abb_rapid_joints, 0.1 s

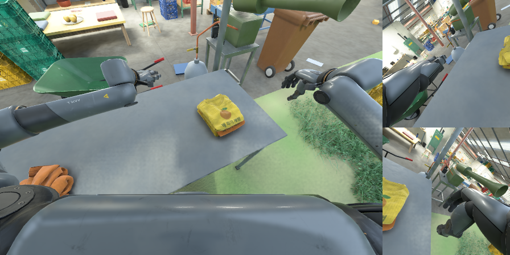R joints -11 72 11 124 52 -57 31, 539 -418 267, 18 -1 -98, 98 -1 18, 45, tips 16 16 124, 26 77 124, 6 78 124, -15 78 121. L joints 44 75 -55 126 37 -61 67, 582 191 228, 11 -2 -99, -99 8 -11, 28, tips 57 -103 74, 33 -142 96, 6 -153 101, -22 -144 97. Torso joints 709. Base. Head 0 58. Camera 119 0 649, 53 0 -85, 0 -100 0
T_ROB_R: MoveAbsJ [-11.1,72.2,11.0,123.8,52.2,-57.5,31.2], vmax, fine, tool0;
T_ROB_R: g_MoveTo 45.5;
T_ROB_R: Set_thumb [16.4,15.6,123.8];
T_ROB_R: Set_index [26.3,77.4,124.4];
T_ROB_R: Set_middle [5.6,77.8,124.4];
T_ROB_R: Set_ring [-15.4,78.1,121.3];
T_ROB_L: MoveAbsJ [43.5,74.5,-54.6,125.7,37.0,-61.2,67.4], vmax, fine, tool0;
T_ROB_L: g_MoveTo 28.1;
T_ROB_L: Set_thumb [57.2,-103.1,73.7];
T_ROB_L: Set_index [33.3,-142.1,96.3];
T_ROB_L: Set_middle [5.6,-153.2,101.3];
T_ROB_L: Set_ring [-21.9,-144.2,96.9];
Set_torso [708.9];
Set_base [0.0,0.0,0.0];
Set_head [-0.1,58.1];

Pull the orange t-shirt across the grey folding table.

T_ROB_R: MoveAbsJ [-11.1,72.2,11.0,123.8,52.2,-57.4,31.2], vmax, fine, tool0;
T_ROB_R: g_MoveTo 45.2;
T_ROB_R: Set_thumb [16.4,15.8,123.8];
T_ROB_R: Set_index [26.0,78.0,124.4];
T_ROB_R: Set_ring [-14.9,78.2,121.2];
T_ROB_L: MoveAbsJ [42.6,77.4,-53.1,126.1,39.4,-62.3,68.1], vmax, fine, tool0;
T_ROB_L: g_MoveTo 28.3;
T_ROB_L: Set_index [33.4,-142.1,96.3];
T_ROB_L: Set_middle [5.6,-152.4,101.1];
T_ROB_L: Set_ring [-21.8,-143.7,97.2];
Set_base [0.2,0.0,0.0];
Set_head [-0.2,58.0];
